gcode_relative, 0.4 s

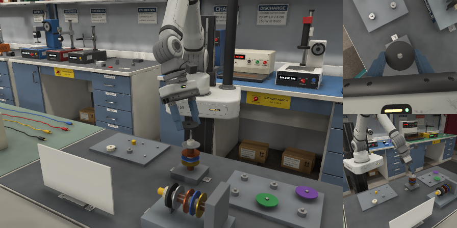R 633 81 170, 24 33 -91, 80 -60 -1, 56. Base. Camera 1400 225 466, -92 -23 -32, -25 97 0

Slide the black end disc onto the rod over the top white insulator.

G91 G1 X1.2 Y5.5 Z-0.2 A-0.1 B-0.1 C0.3 S50.3
